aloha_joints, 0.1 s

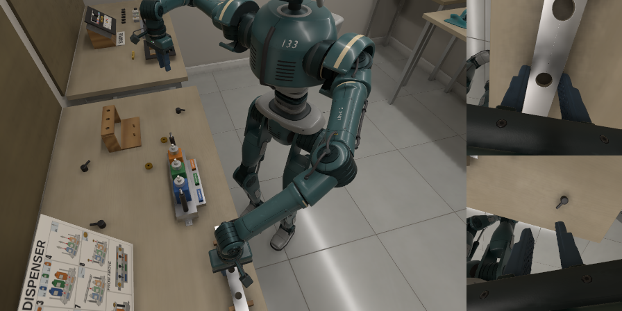R joints 80 105 -68 132 101 -97 28, 259 -411 1112, -1 1 -100, 0 -100 -1, 28. L joints 79 28 -114 54 -80 61 -95, 571 260 846, -1 0 -100, 86 -50 0, 36. Torso joints 485. Base. Camera 771 486 1687, -47 -48 -74, -70 71 -2
[1.374, 0.481, -1.987, 0.934, -1.396, 1.064, -1.654, 0.32, 1.395, 1.836, -1.191, 2.301, 1.756, -1.701, 0.487, 0.26, 0.485, 0.000, 0.000, 0.000]

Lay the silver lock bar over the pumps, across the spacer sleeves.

[1.420, 0.512, -1.986, 1.008, -1.401, 1.091, -1.619, 0.25, 1.395, 1.839, -1.191, 2.302, 1.757, -1.700, 0.486, 0.26, 0.485, 0.000, 0.000, 0.000]
